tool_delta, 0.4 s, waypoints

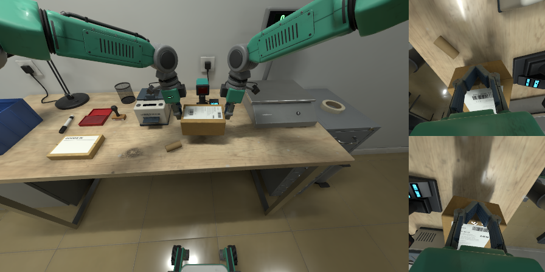R 91 347 455, -12 99 1, 0 0 -100, 0. L -100 348 454, 12 99 0, -1 0 100, 0. Base. Head 0 45. Camera 459, 0 71 70, 100 0 0

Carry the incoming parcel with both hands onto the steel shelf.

R489580465500498500500 L488419465500498500500 B500500500
